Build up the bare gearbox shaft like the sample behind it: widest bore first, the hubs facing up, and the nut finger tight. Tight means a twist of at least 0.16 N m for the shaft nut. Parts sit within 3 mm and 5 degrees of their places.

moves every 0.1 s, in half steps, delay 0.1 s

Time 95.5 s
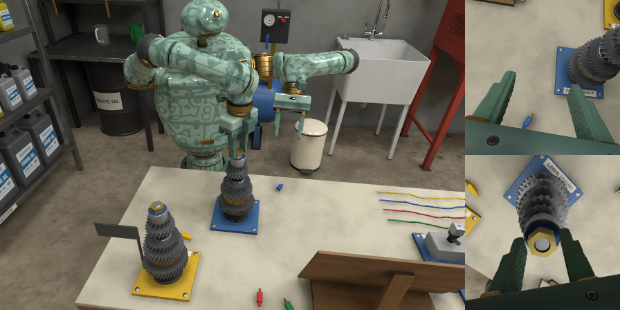C534 R505627435500600500565500576037e444566473 L543625454487577437402500521058e605591536

R499500502499414502500
R499498502499394502500
R499498502500390500500
R500498500500390500500
R500500500499390502500
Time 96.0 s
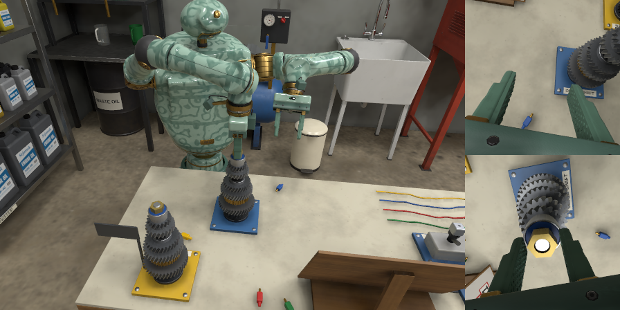C534 R505627435500600500495500600037e443567472 L543625454487577437402500521058e605591536

R500500500501390503500
R499498502501390503500
R499498502500390500500
R499500502500390500500
R500500500499392502500
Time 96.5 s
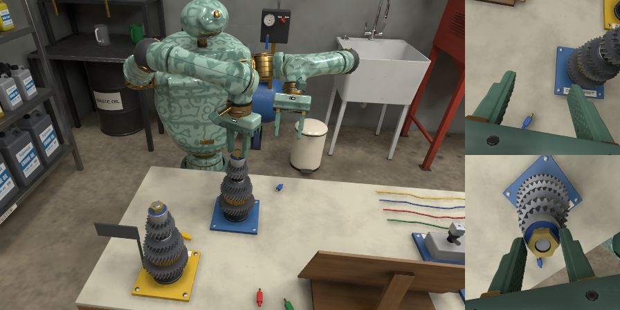C534 R505627435500600500411500546037e442569470 L543625454487577437402500521058e605591536

R500500500499392502500
R499498502500390500500
R499498502502390501500
R500498500499390502500
R502500501500390500500
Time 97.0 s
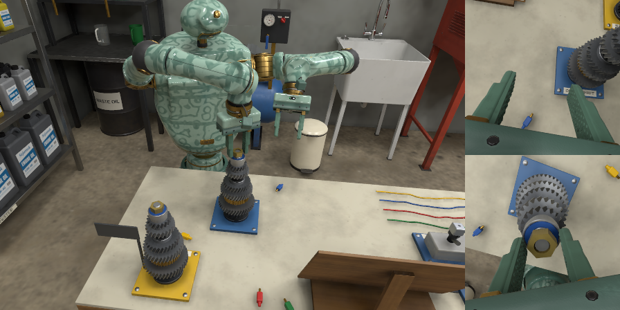C534 R505627435500600500415500447037e442570469 L543625454487577437402500521058e605591536

R499500502502390501500
R497498501499390502500
R499498502499390502500
R500498500502390501500
R500500500502390501500
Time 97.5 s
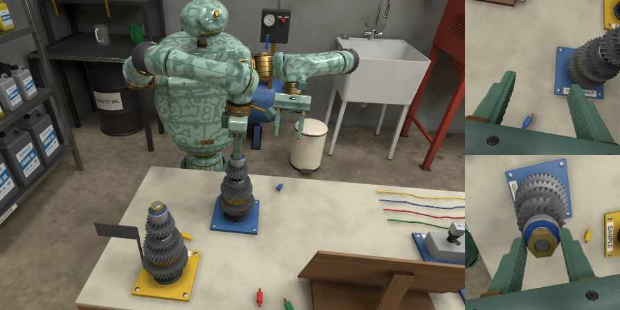C534 R505627435500600499503499400037e441571469 L543625454487577437402500521058e605591536

R500500500500390500500
R499500502500390500500
R499498502499394502500
R499498502499410502500
R499498502502430501500
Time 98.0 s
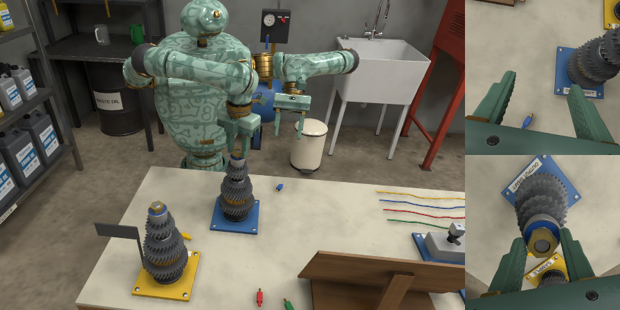C534 R505627435500600500587500451037e441572468 L543625454487577437402500521058e605591536

R500500500502460501500
R500500500500486500500
hold
R499498502500502500463
hold
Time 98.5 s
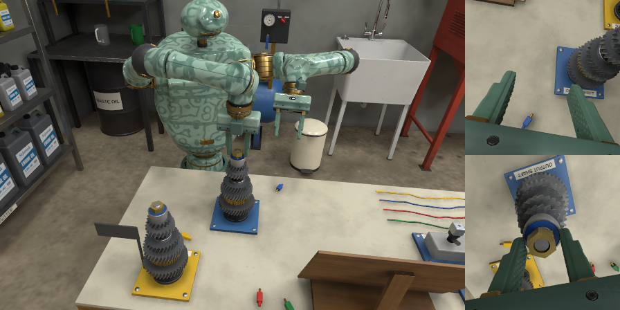C534 R505627435500600500599500483037e441572468 L543625454487577437402500521058e605591536

hold
hold
R499498502500508500500
R499498502500546500500
R499498502498586499500
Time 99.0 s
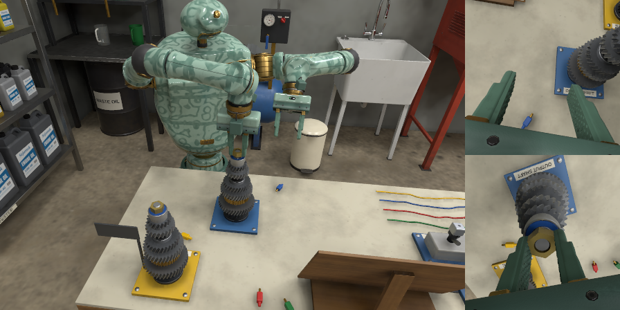C534 R505627435500600500597500475026e441572468 L543625454487577437402500521058e605591536

R501498503498606499500
R502498501499610497500
R502498501499610497500
R502498501498610499500
R502498501498610499500
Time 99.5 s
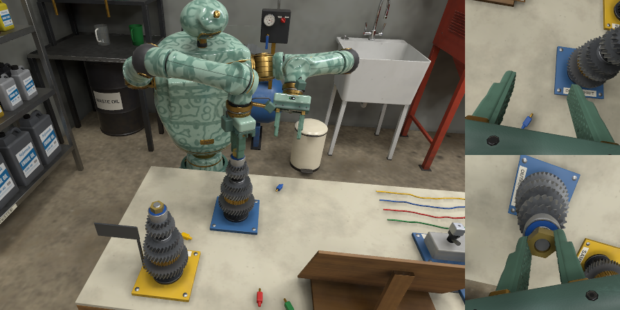C534 R504627435499600501532501405026e441572468 L543625454487577437402500521058e605591536

R502498501497608498500
R502498501497608498500e498492503
R501498498497610498500
R501498498497610498500
R501498498497610498500
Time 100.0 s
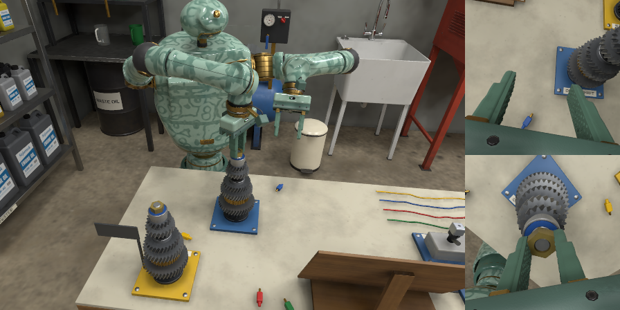C534 R505627435499600501435500424026e442571469 L543625454487577437402500521058e605591536

R501498498497610498500
R501498498497610498500
R501498498496610500500
R501498498497610501500e506490510
R499498497498610499500
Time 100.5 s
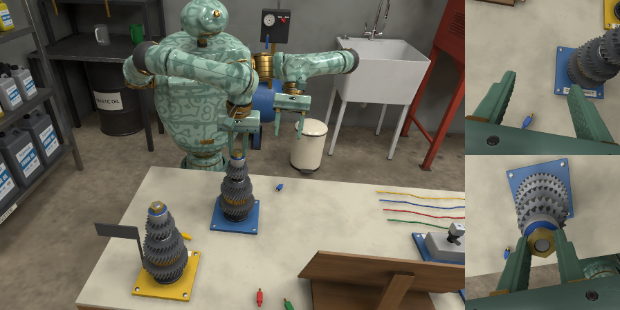C534 R505627435500600501402500518026e442570469 L543625454487577437402500521058e605591536

R499498497498610499500
R499498497497610501500
R498498499497610501500
R498498499498610499500
R498498499498610499500
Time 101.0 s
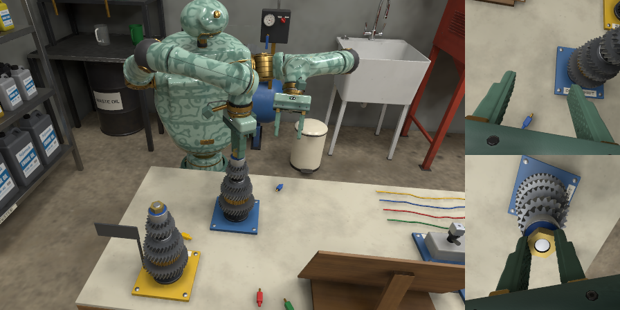C534 R505627435500600501465499594026e443569471 L543625454487577437402500521058e605591536

R498498499497610501500
R498498499497606501500
R498498499497592501500
R498498499497572501500
R499498502497540501500
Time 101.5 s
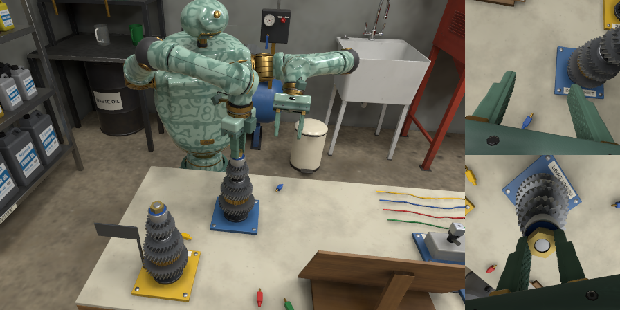C534 R505628435500600501555499583026e443568472 L543625454487577437402500521058e605591536

hold
R499498502497502501500
hold
hold
R499498502497500501511
hold
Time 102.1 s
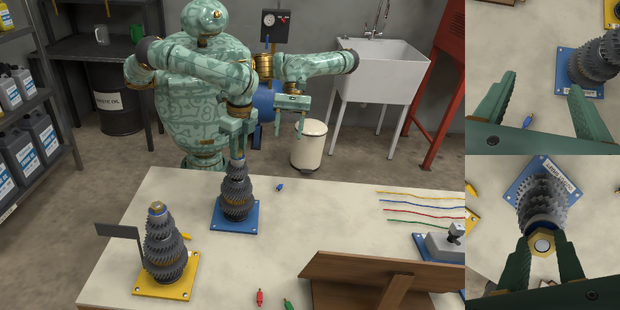C534 R505628435500600501565499576026e443568472 L543625454487577437402500521058e605591536

hold
R500498500
R500498500500492500500
R500498500500454500500
R499500502500412500500
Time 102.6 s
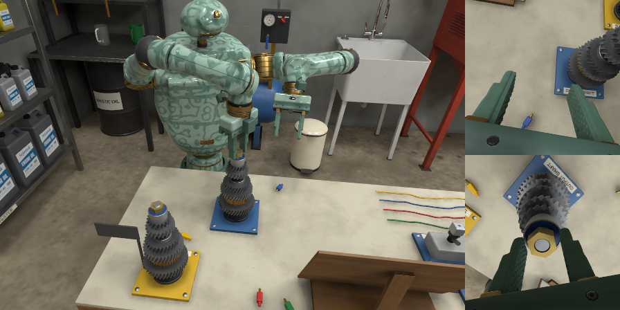C534 R505627435500600500563500578037e443567472 L543625454487577437402500521058e605591536

R497500501499394502500
R499498502501390503500
R500498500501390503500
R500500500500390500500
R499500502500390500500
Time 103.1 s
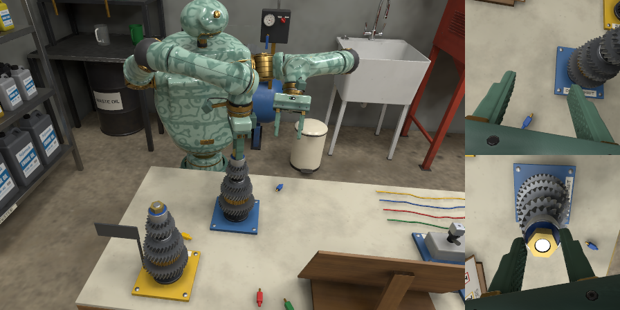C534 R505627435499600500474500597037e443569471 L543625454487577437402500521058e605591536

R499498502499390502500
R500498500499390502500
R499500502502392501500
R499500502502392501500
R500498500499390502500
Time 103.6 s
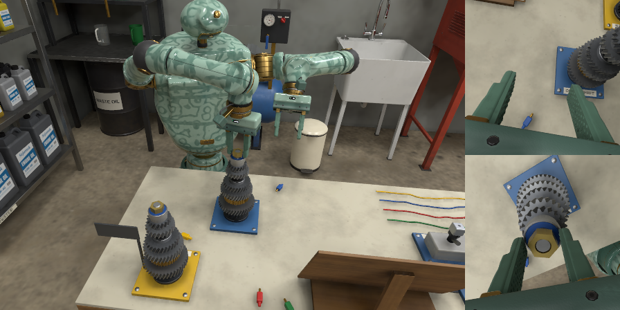C534 R505627435500600500404500527037e442570470 L543625454487577437402500521058e605591536

R500498500499390502500
R499498502500390500500
R499500502500390500500
R499500502500390500500
R499498502501390503500
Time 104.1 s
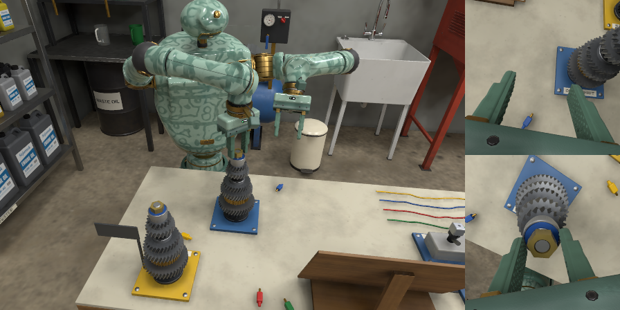C534 R505627435500600500428500431037e441571469 L543625454487577437402500521058e605591536

R500498500501390503500
R500500500500390500500
R499500502500390500500
R499498502500390500500
R500498500502390501500
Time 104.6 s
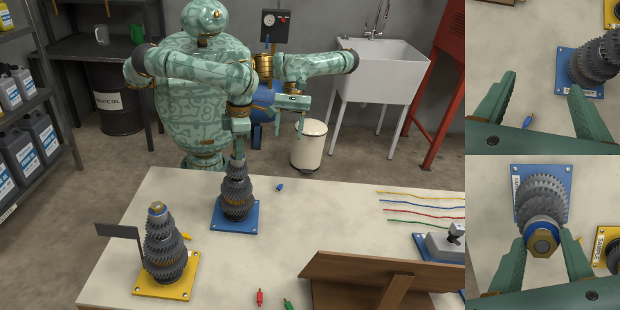C534 R505627435500600500523500403037e441572468 L543625454487577437402500521058e605591536

R500498500501392503500
R499500502499394502500
R499498502500408500500
R499498502500430500500
R499500502500460500500
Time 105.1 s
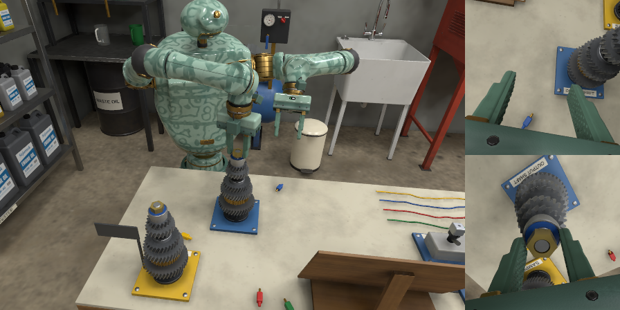C534 R505627435500600500594500465037e441572468 L543625454487577437402500521058e605591536

hold
hold
R500498500500500500463
hold
hold
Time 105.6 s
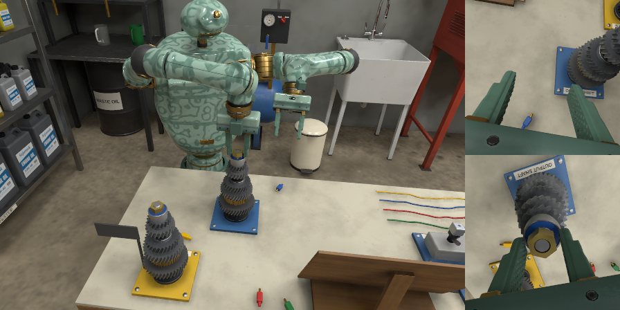C534 R505627435500600500599500483028e440572468 L543625454487577437402500521058e605591536

hold
R499500502500508500500
R499500502500548500500
R499500502500588500500
R499500502500606500500
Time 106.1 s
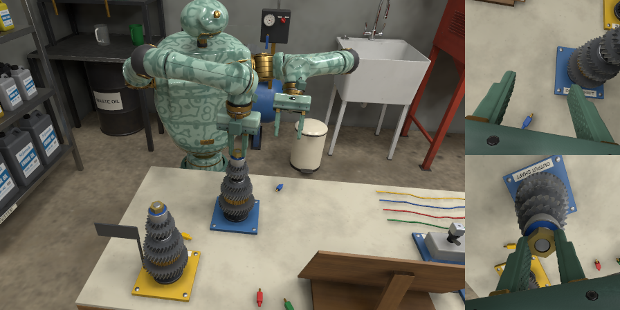C534 R505627435500600500595500468026e441572468 L543625454487577437402500521058e605591536

R502500501501610498500
R502500501499610497500
R502500501499610497500e500492504
R502500501499610497500
R502500501498608499500
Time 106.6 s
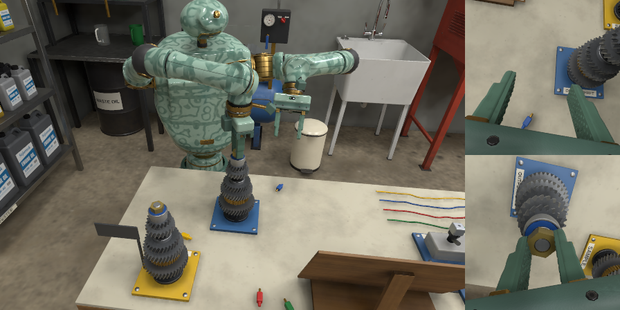C534 R505627435499600500522500402026e441571469 L543625454487577437402500521058e605591536

R502500501498608499500
R501500498497610498500
R501500498497610498500
R501500498497610498500
R501498498497610498500
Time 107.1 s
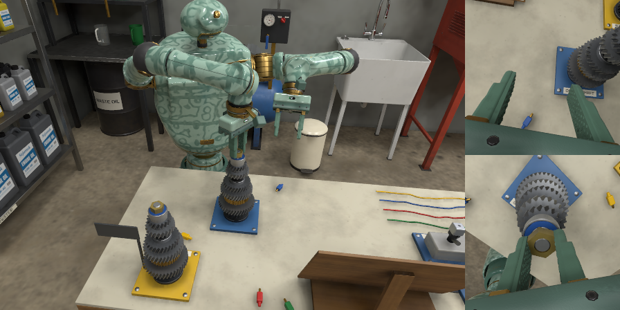C534 R505627435499600501427500431026e442571469 L543625454487577437402500521058e605591536

R501498498497610498500
R501498498497610498500
R501498498497610498500
R501498498498610499500
R499498497498610499500
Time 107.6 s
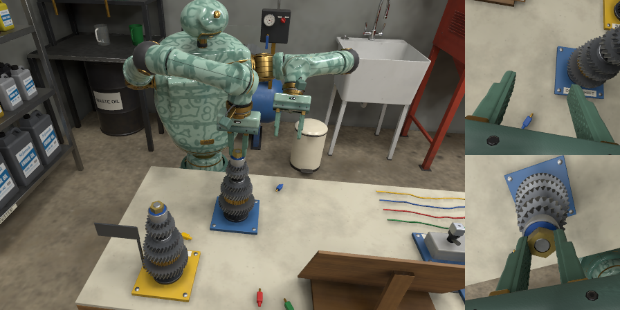C534 R505628435500600501404500528026e442570469 L543625454487577437402500521058e605591536

R499498497498610499500
R498498499497610501500e502490508
R498498499497610501500
R498498499498610499500
R498498499498610499500
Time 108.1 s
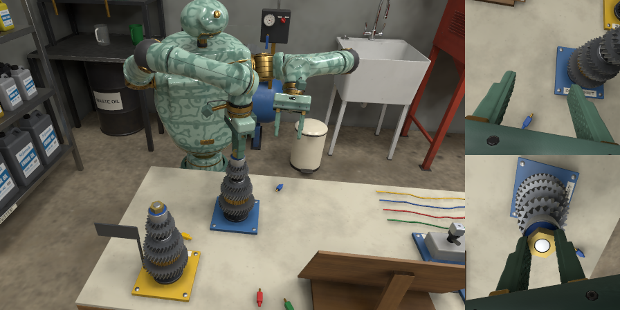C534 R505628435500600501475499597026e443569471 L543625454487577437402500521058e605591536

R498498499497606501500
R498498499497592501500
R500498500497572501500
R500498500497540501500
hold
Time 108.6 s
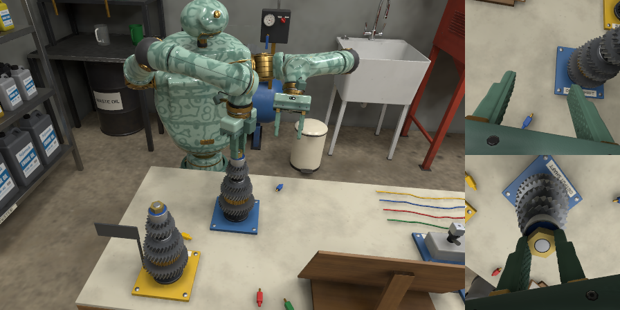C534 R505628435500600501560499580026e443568471 L543625454487577437402500521058e605591536

hold
R499498502497500501511
hold
hold
hold
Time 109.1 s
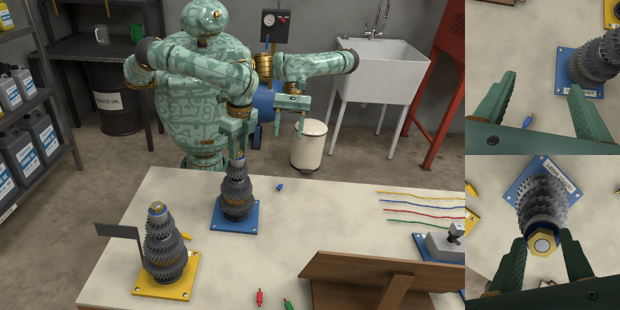C534 R505628435500600501565500576037e443568472 L543625454487577437402500521058e605591536

R500500500500492500500
R500500500500454500500
R499498502500412500500
R499498502499394502500
R498500499499392502500
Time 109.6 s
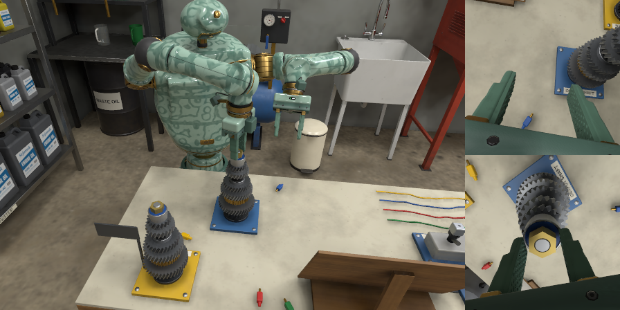C534 R505628435500600500535500594037e443568471 L543625454487577437402500521058e605591536

R500500500502390501500
R499498502502390501500
R499498502499390502500
R499500502499390502500
R499500502500390500500
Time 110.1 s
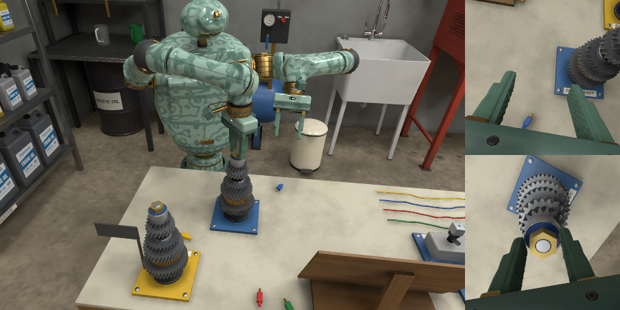C534 R505628435500600500437500578037e442569470 L543625454487577437402500521058e605591536

R500498500500390500500
R500498500499390502500
R501498503499390502500
R499500502502390501500
R498500499502392501500
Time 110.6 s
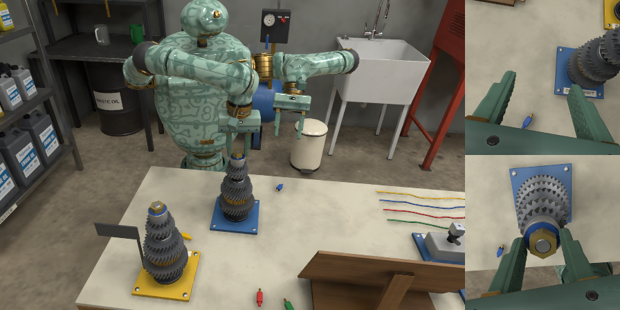C534 R505628435500600500401500485037e441570469 L543625454487577437402500521058e605591536

R500500500500392500500
R499498502500390500500
R499498502499390502500
R500498500499390502500
R499500502502390501500
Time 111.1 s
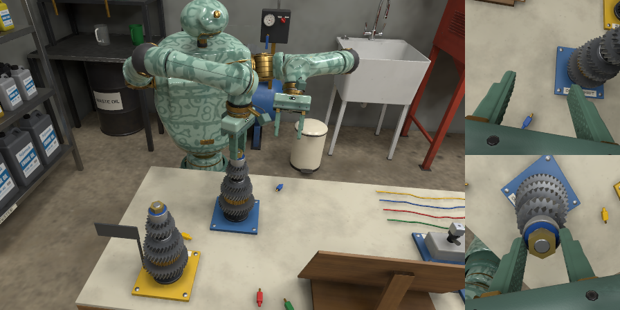C534 R505628435500600500462500408037e441571469 L543625454487577437402500521058e605591536

R499500502502390501500
R500498500500390500500
R500498500500390500500
R499498502499390502500
R499500502499394502500
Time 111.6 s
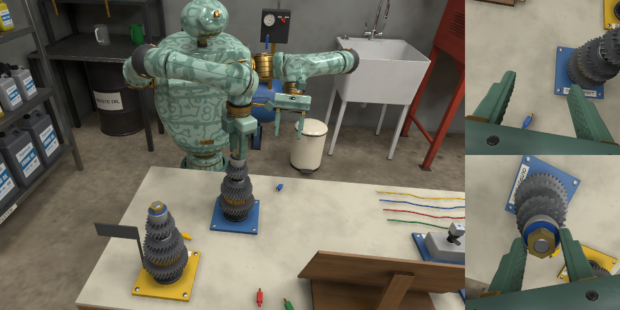C534 R505628435500600500561500421037e441572468 L543625454487577437402500521058e605591536

R499500502502410501500
R499500502502430501500
R499498502500460500500
R500498500500486500500
hold
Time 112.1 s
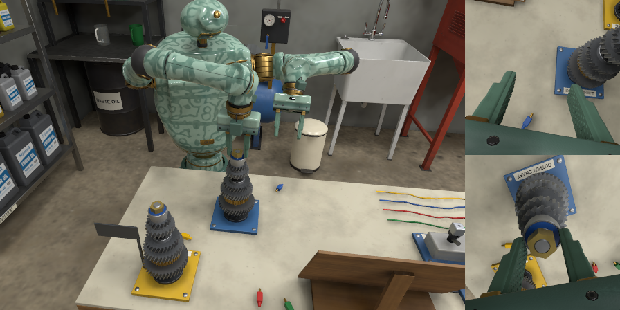C534 R505628435500600500598500482037e440572468 L543625454487577437402500521058e605591536

R499500502500500500463
hold
hold
hold
hold
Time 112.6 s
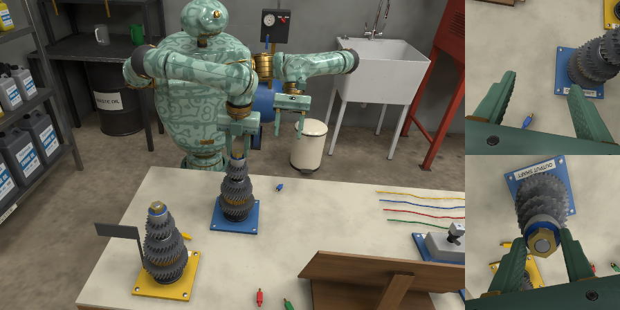C534 R505628435500600500599500483037e440572468 L543625454487577437402500521058e605591536

hold
R500498500500508500500
R500498500500548500500
R500498500500588500500
R500498500498606499500
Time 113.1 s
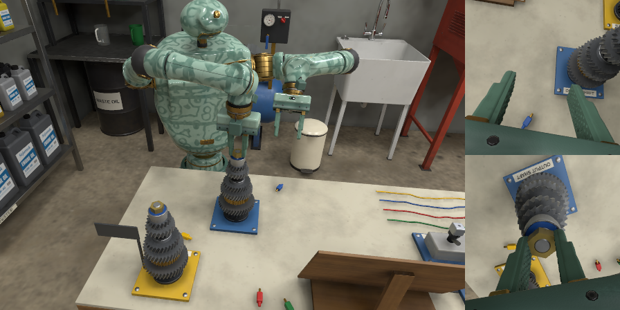C534 R505628435500600500595500468026e441572468 L543625454487577437402500521058e605591536

R500498500498610499500
R500498500498610499500
R500498500498610499500e500494504
R500498500498610499500
R500498500498610499500
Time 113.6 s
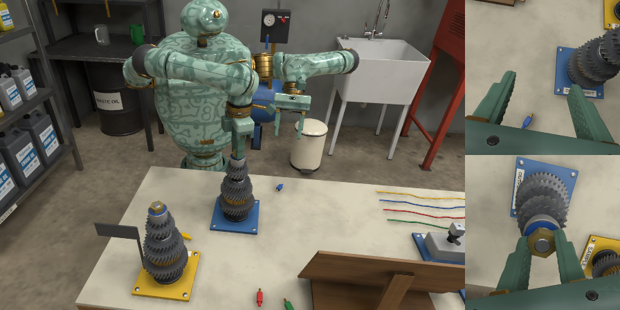C534 R505628435499600501522501402026e441572468 L543625454487577437402500521058e605591536

R500498500497610498500
R500498500497610498500
R501498498497610498500
R501498498497608498500
R501498498497608498500e501490505
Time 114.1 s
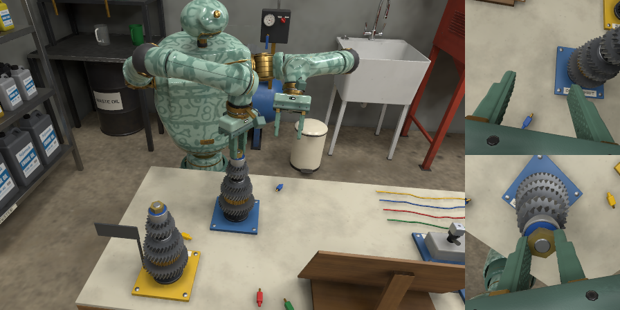C534 R505628435499600501427500432026e441571469 L543625454487577437402500521058e605591536

R501498498497610498500
R501498498498610499500
R501498498498610499500
R501498498497610501500
R500498500497610501500
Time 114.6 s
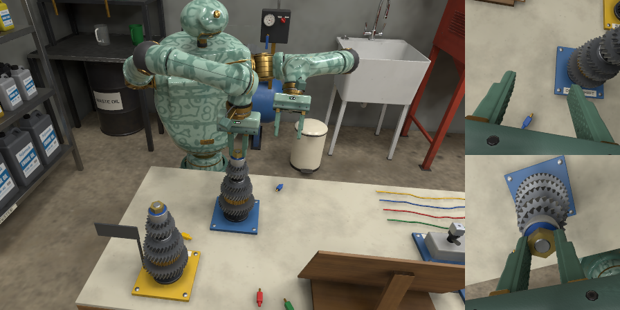C534 R505628435500600501404500528026e442570470 L543625454487577437402500521058e605591536

R498498499498610499500
R498498499498610499500
R498498499497610501500
R500498500497610501500
R500498500498610499500
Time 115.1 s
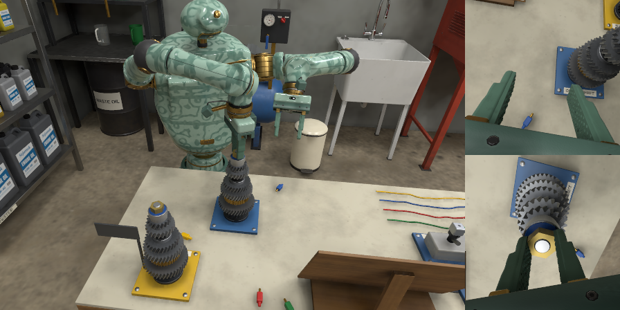C534 R505628435500600501475499597026e442569470 L543625454487577437402500521058e605591536

R500498500498606499500
R500498500497592501500e506490510
R500498500497572501500
R500498500497540501500
hold
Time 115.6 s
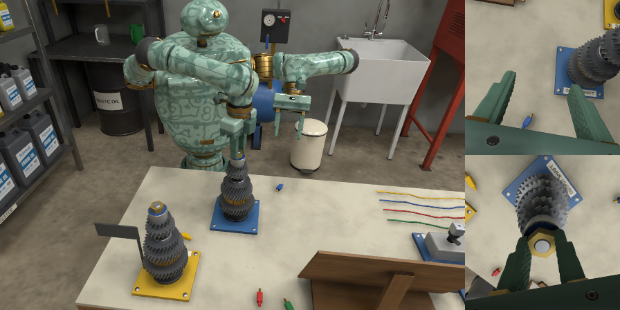C534 R505628435500600501560499580026e443568472 L543625454487577437402500521058e605591536

hold
R500498500497500501511
hold
hold
hold
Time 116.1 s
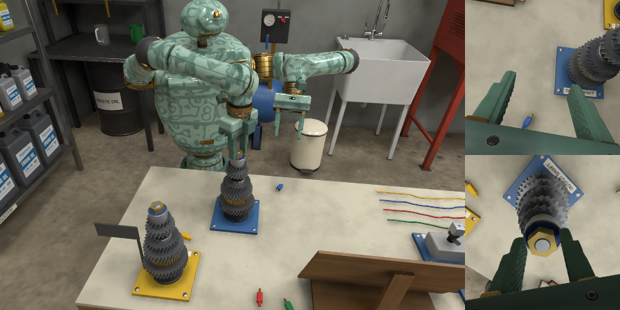C534 R505628435500600500565500576037e443568472 L543625454487577437402500521058e605591536

R499498502500492500500
R499498502500454500500
R499500502500414500500
R499500502500394500500
R500498500499390502500
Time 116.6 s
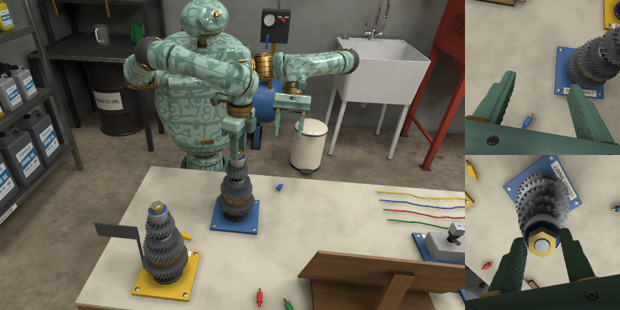C534 R505628435500600500536500593037e443568471 L543625454487577437402500521058e605591536

R498498499499390502500
R499500502501390503500
R499500502501390503500
R499500502500390500500
R499498502500390500500
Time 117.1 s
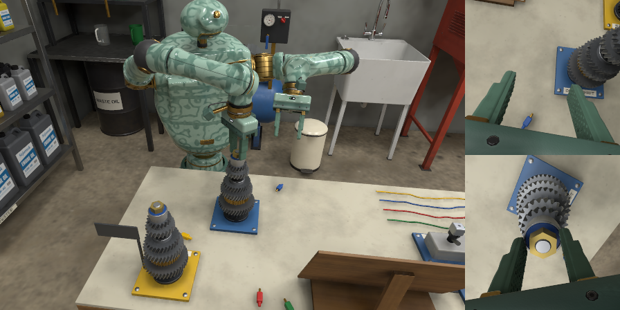C534 R505628435499600500437500578037e442569470 L543625454487577437402500521058e605591536

R500498500499390502500
R500498500499390502500
R499500502502392501500
R499500502502392501500
R500498500500390500500
